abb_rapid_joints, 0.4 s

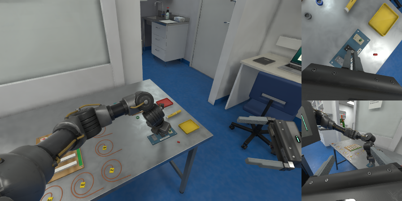R joints 51 39 -33 103 -61 39 -139, 482 -102 1131, -20 98 -7, 94 22 27, 110. L joints 61 26 -62 77 -71 -41 112, 661 194 846, 42 -8 -90, -18 -98 1, 7. Torso joints 752. Camera 130 34 1463, 74 31 -60, 39 -92 0
T_ROB_R: MoveAbsJ [51.0,38.6,-32.9,102.8,-61.4,39.2,-139.0], vmax, fine, tool0;
T_ROB_R: g_MoveTo 110.0;
T_ROB_L: MoveAbsJ [61.2,25.5,-62.0,77.3,-71.2,-40.8,111.7], vmax, fine, tool0;
T_ROB_L: g_MoveTo 7.2;
Set_torso [752.5];

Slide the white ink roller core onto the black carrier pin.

T_ROB_L: MoveAbsJ [60.8,25.5,-62.2,76.8,-70.3,-40.8,111.0], vmax, fine, tool0;
T_ROB_L: g_MoveTo 0.5;
